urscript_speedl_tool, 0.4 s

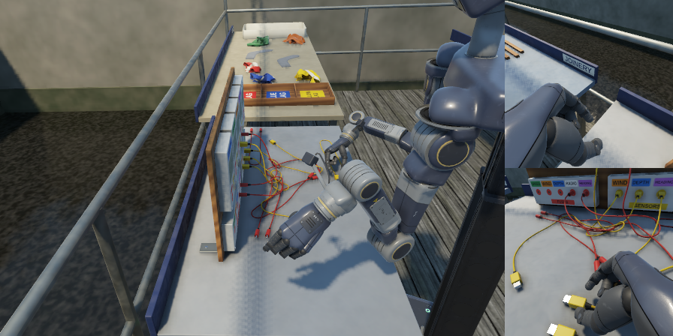R 315 775 1220, 1 74 -67, -100 -4 -6, 16, tips 15 25 124, 15 69 125, 6 43 75, -10 40 66, -21 39 60. L 27 567 596, -52 79 33, 58 3 81, 15, tips 15 -26 124, 15 -68 126, 6 -44 74, -10 -40 66, -21 -39 59. Base. Camera 809, -2 53 85, 100 3 0

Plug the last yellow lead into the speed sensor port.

speedl(in_tool([-0.020, -0.002, 0.051, 0.00, 0.00, 0.00]), a=5) # right
rq_move(211) # right
set_thumb([0.000, 0.000, 0.000]) # right
set_index([0.000, 0.000, 0.000]) # right
set_middle([0.000, 0.000, 0.000]) # right
set_ring([0.000, 0.000, 0.000]) # right
set_little([0.000, 0.000, 0.000]) # right
speedl(in_tool([0.000, 0.000, 0.000, 0.00, 0.00, 0.00]), a=5) # left
rq_move(218) # left
set_thumb([0.000, 0.000, 0.000]) # left
set_index([0.000, 0.000, 0.000]) # left
set_middle([0.000, 0.000, 0.000]) # left
set_ring([0.000, 0.000, 0.000]) # left
set_little([0.000, 0.000, 0.000]) # left
set_base([0.000, 0.000, 0.000])
